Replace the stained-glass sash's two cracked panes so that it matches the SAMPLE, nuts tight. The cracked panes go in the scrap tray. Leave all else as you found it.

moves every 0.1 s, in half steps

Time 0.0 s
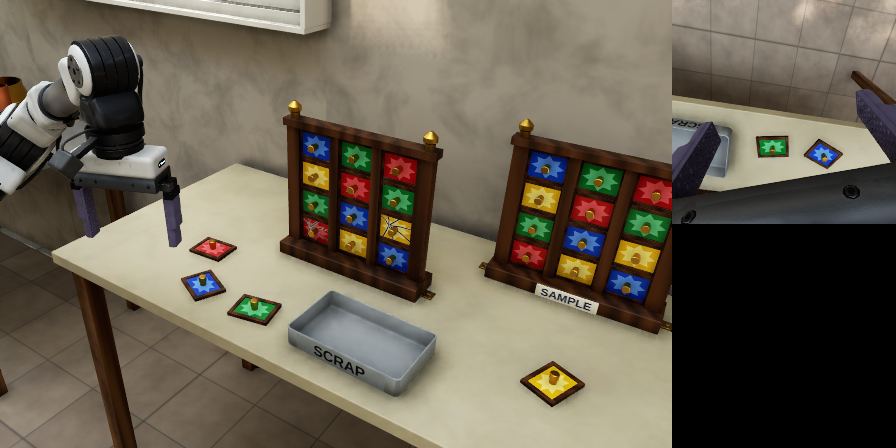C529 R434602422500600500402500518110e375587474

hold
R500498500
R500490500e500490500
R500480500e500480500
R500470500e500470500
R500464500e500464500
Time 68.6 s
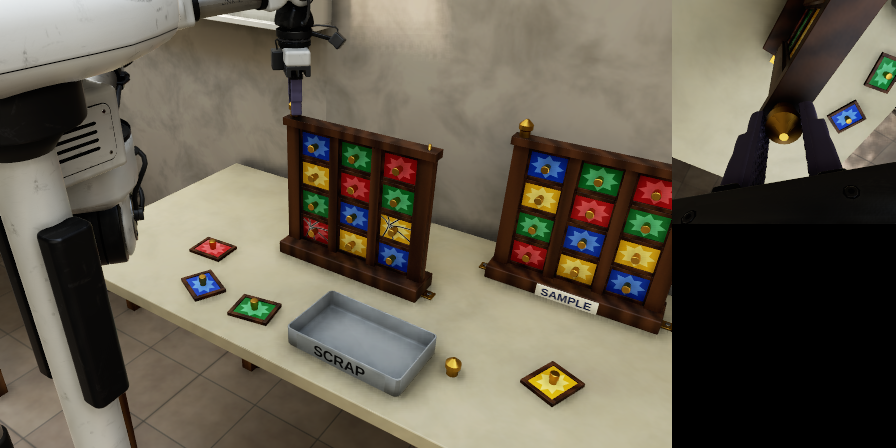C529 R483594535501600500528500404026e414545478

R499496499500478500500
R500494500
R500492500
hold
hold
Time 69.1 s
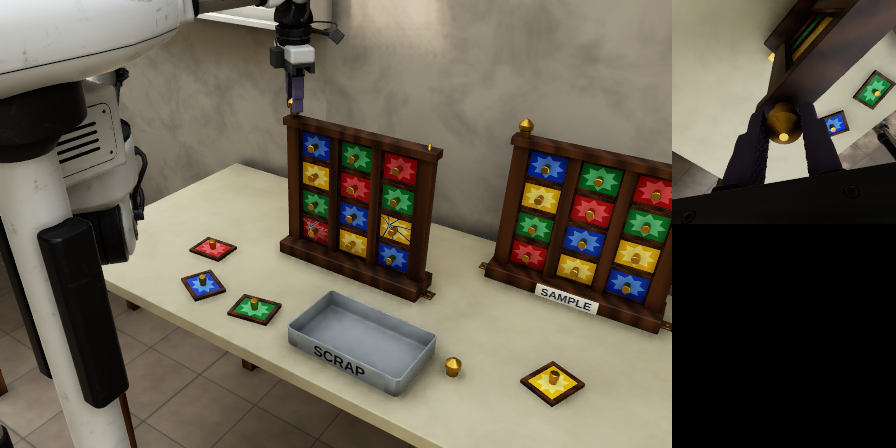C529 R482593535501600500537500407026e414544477

hold
R499486499
R497474495
R486474485
R475486477500502500500
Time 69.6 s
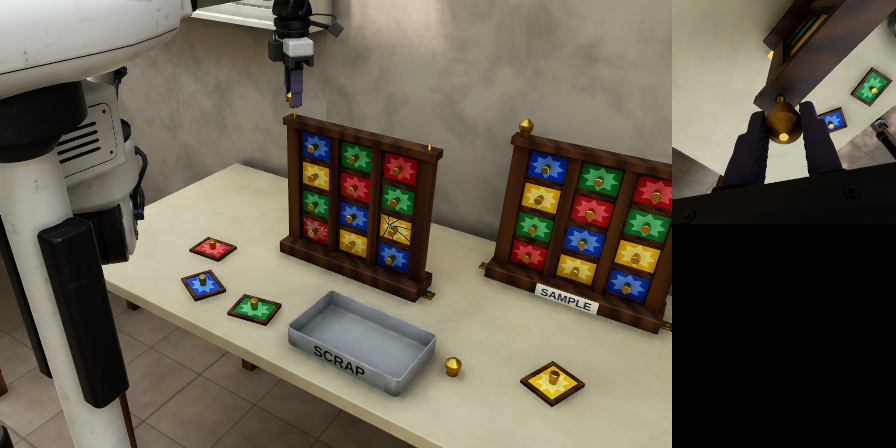C529 R481589534501600500537500407026e412542476

R459512477500510500500
R445540480499524501500
R427566488499546501500e423550496
R416582495500564500500
R412590499499574499500
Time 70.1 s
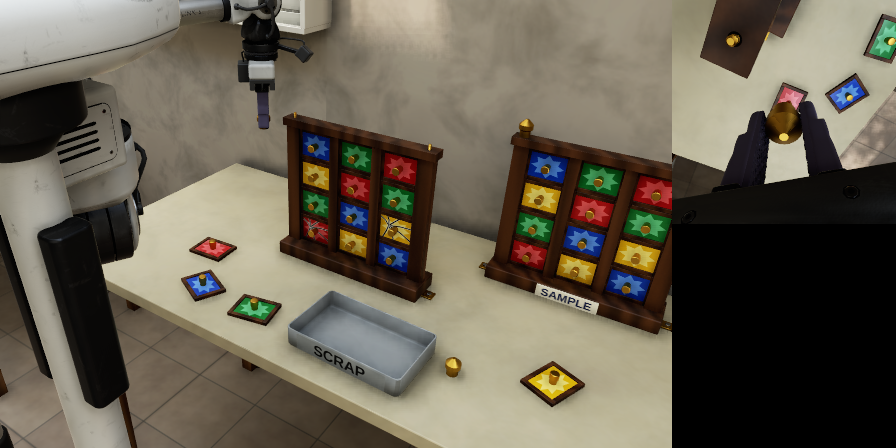C529 R467599529500600500512500401026e394550473

R415592502500578500500
R417594506500578500500e438560482
R418596510500578500500e446552479
R419596513500578500500
R419596513500578500500
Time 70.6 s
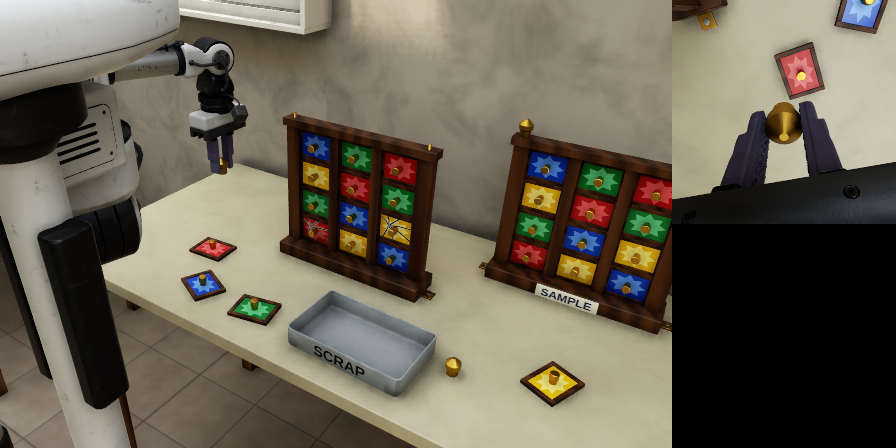C529 R444625531501600500443500418026e377567468

R419596513500580500500e462558479
R419596513501580501500e468552479
R420594514501576501500
R424592513500568500500
R441590509500550500500e485544484
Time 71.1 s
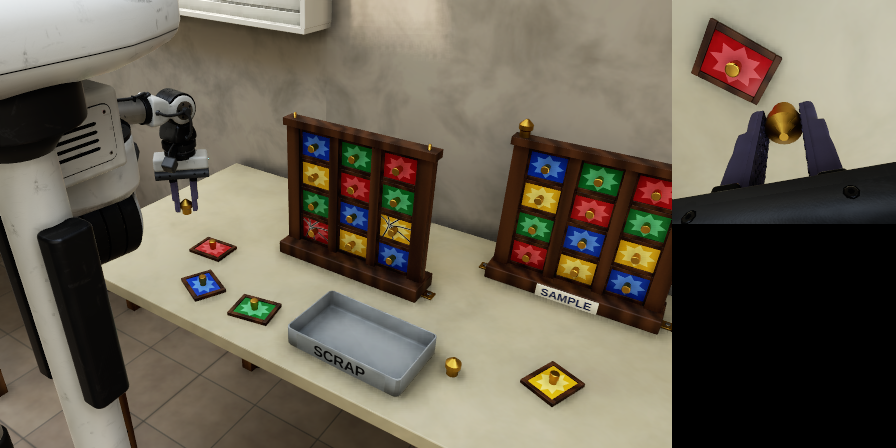C529 R422651535500600500403500477026e368583462

R459584506501528501500e494536492
R480568504501512501500e500528497
R494550500
R500532500
R500524500500500500521
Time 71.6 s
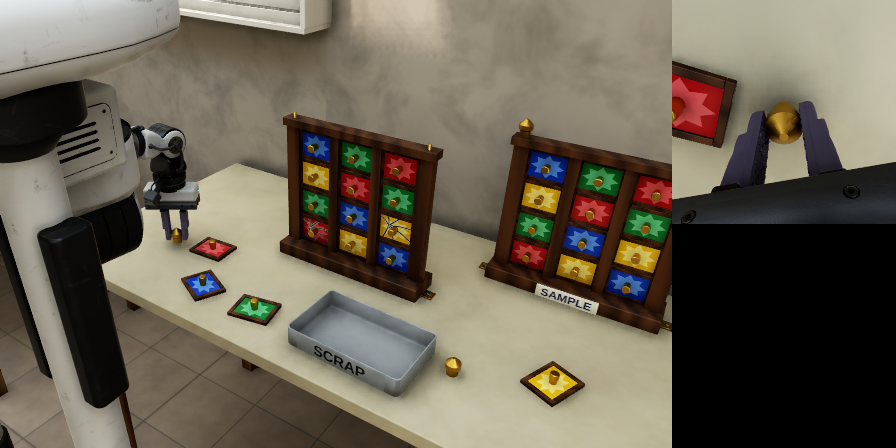C529 R414670536500600500400500496026e368591461

R500512500
hold
hold
hold
hold
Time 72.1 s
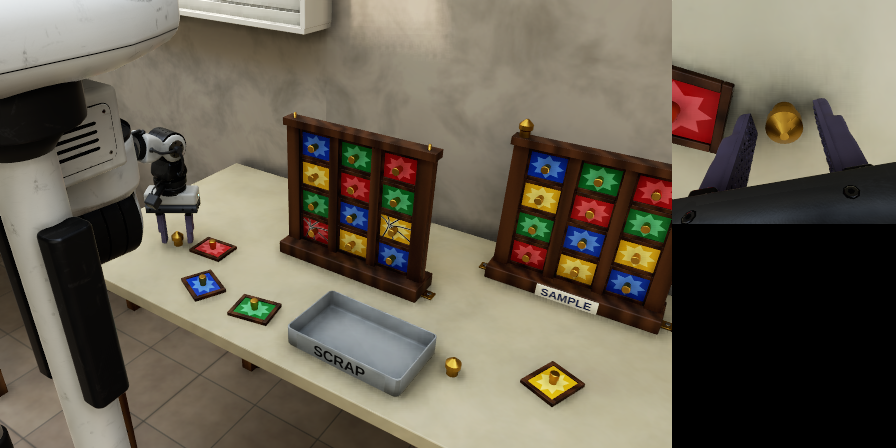C529 R414672536500600500400500496047e368592461

hold
hold
R500486500
R500468500500500500506
R503444500500502500500
R508424497500506500500e494458497
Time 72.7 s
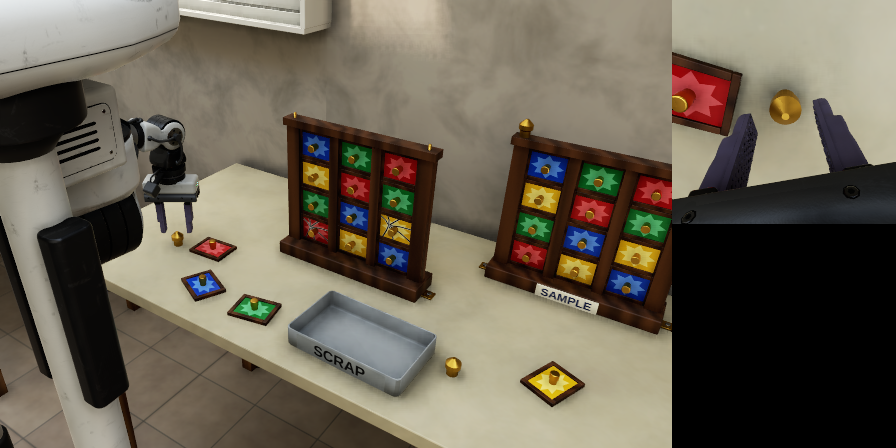C529 R414666536500600500400500497047e367589461

R530420487500518500500e497454500
R553426477500530500500
R575430468499548501500
R590424463500562500500e522458520
R596424459500568500500e527454521
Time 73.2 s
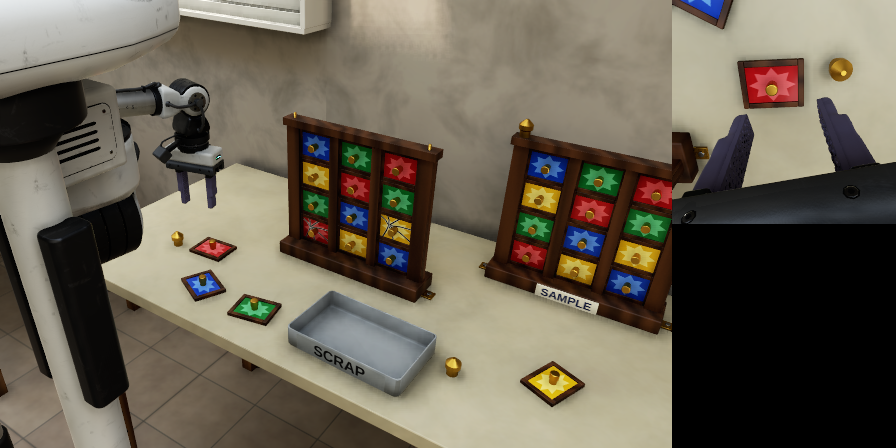C529 R433642528500600501407500538053e369577463

R596424459500570500500e534458525
R594426461497570500500e538462526
R594426461497570500500
R596424459499568499500
R596424459500568500500e551468530
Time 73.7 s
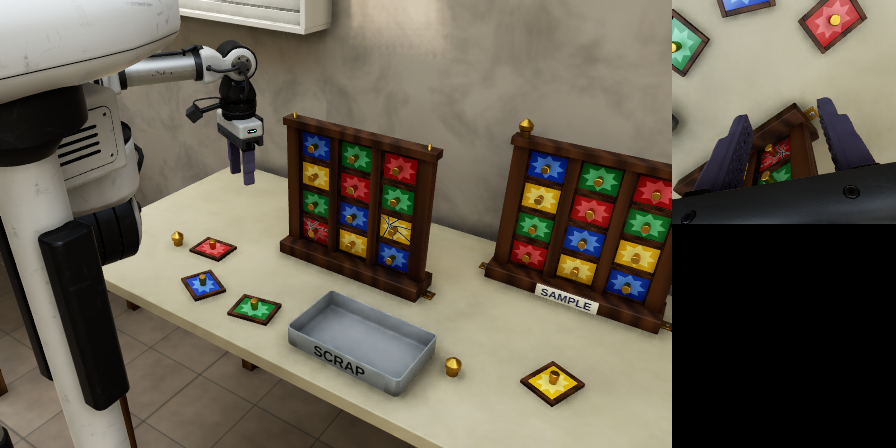C529 R459621517500600500451500587053e380567470

R594426461500570500500e557466529
R596426462499570499500e567468530
R596426468499568499500e571472529
R598426475500566500500e584472529
R598430483500566500500e589474526
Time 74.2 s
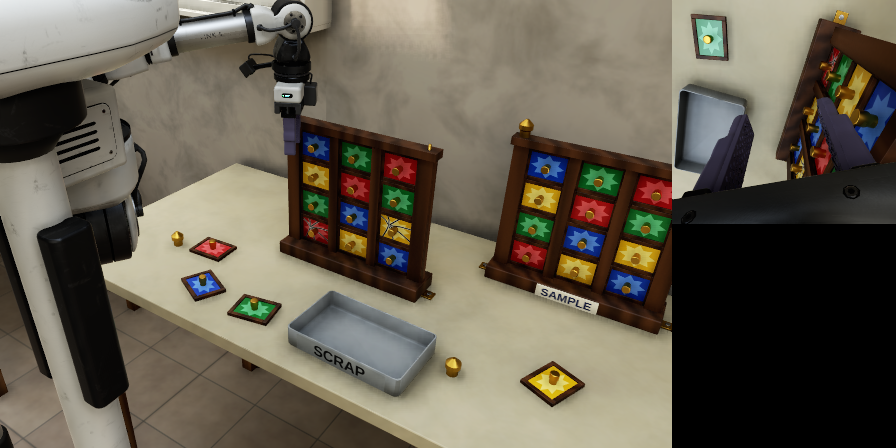C529 R486601508500600500514500599053e399559478

R599432492500566500500e598476523
R596438503500556500500e600478517
R591446512500544500500e598480510
R578464521500530500500e587486505
R561484528501516499500e570496503
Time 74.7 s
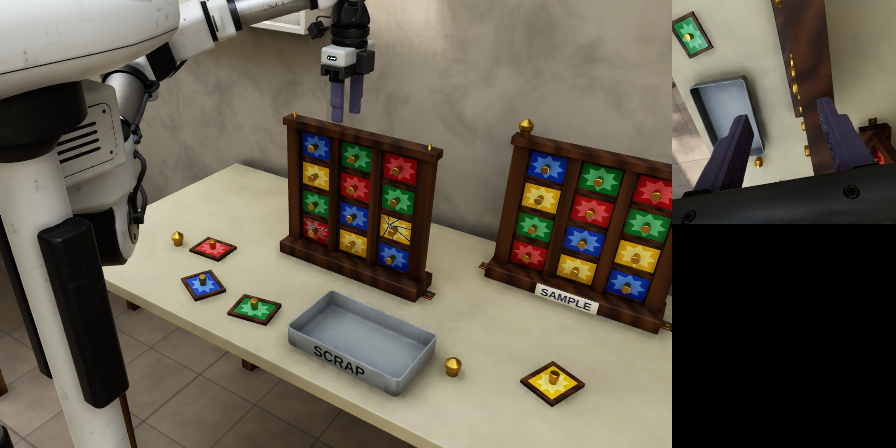C529 R509587511499600500553501584053e426553482

R540502530e547502502
R522512523
R509508514
hold
R500500500500500500500
hold
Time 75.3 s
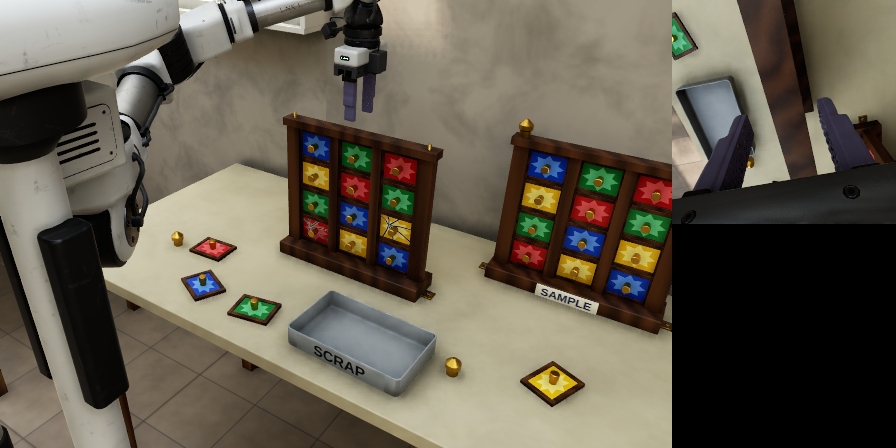C529 R514588515500600500554500584053e433554482

R500504500
R500514500
R500524500
R500538500
R500546500
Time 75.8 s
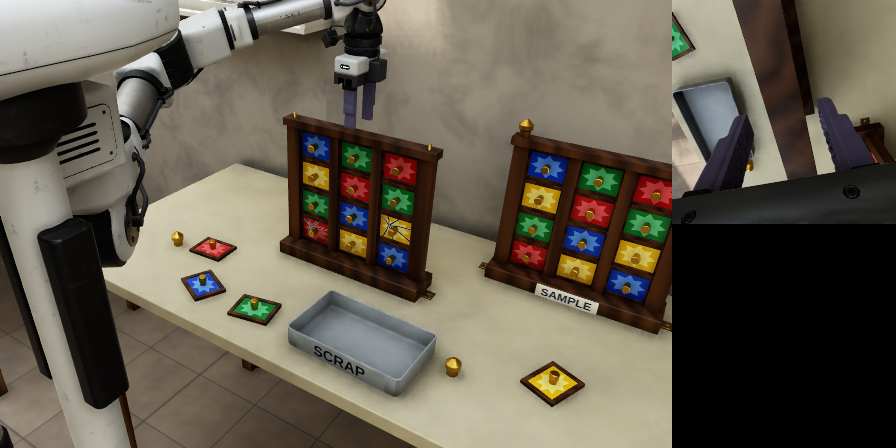C529 R514594515500600500554500584053e432557483

R499540501
R500528500e495510503
R500512500e497500500
hold
R500500500
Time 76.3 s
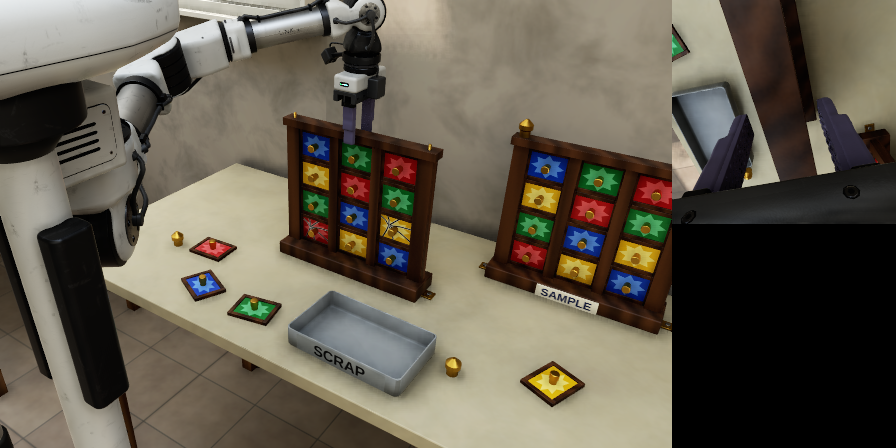C529 R514600515500600500554500584053e431559484

R500500500500500500460
R500500500500500500460
R500500500500500500460
hold
hold
R500500500500500500461
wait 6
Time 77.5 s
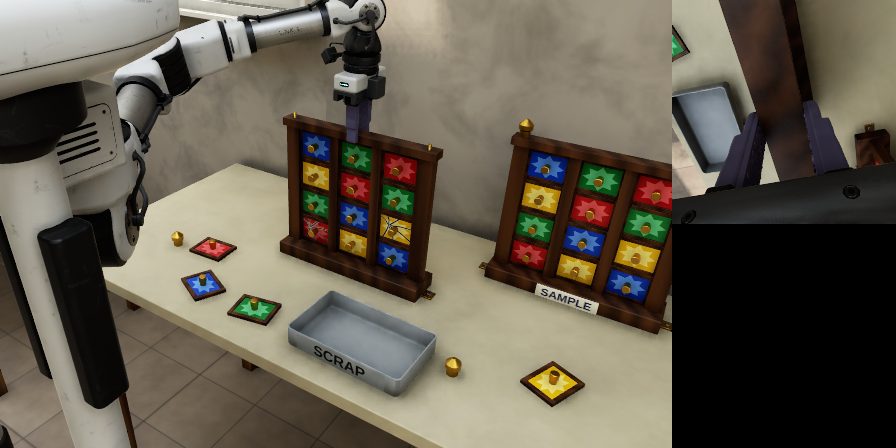C529 R514600515500600500554500584031e431559484

R500490500
R500478500
R501466499
R500460500
R499458499
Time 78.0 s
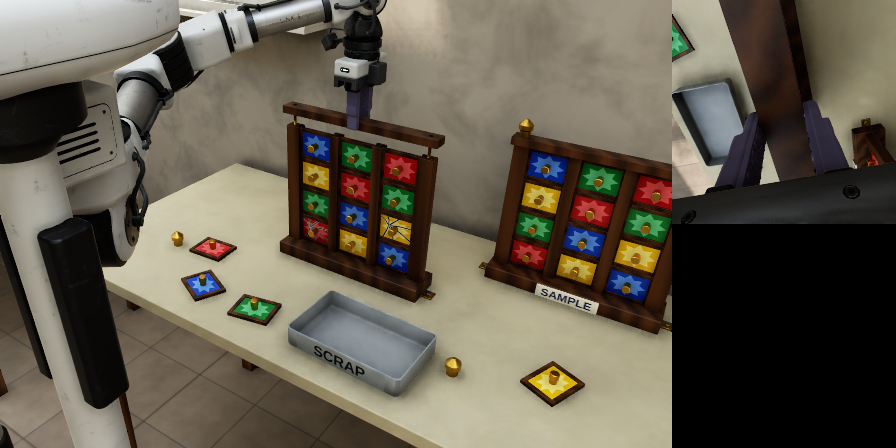C529 R514592515500600500554500584031e432557483

R494462495e498476493
R481474483e478480494
R467488468e457492497
R457498458e443502497
R454502456e440500495
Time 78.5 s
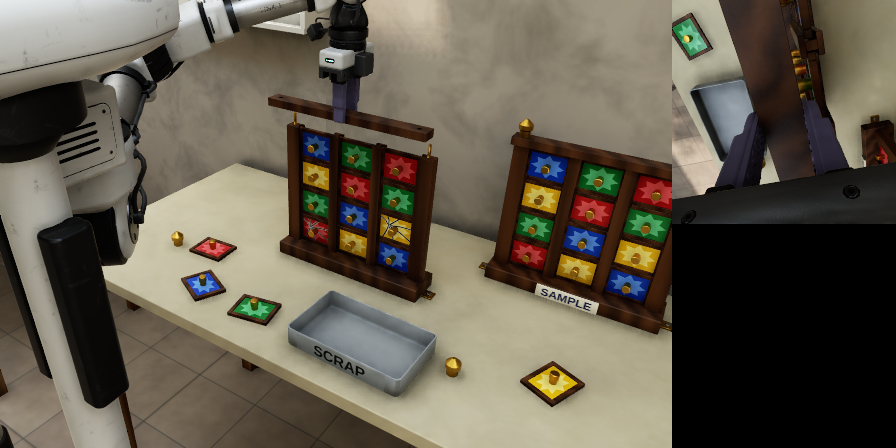C529 R506588507500600501554499584031e424553482

R464502465
R478502477
R491502489
R497500497
hold
hold
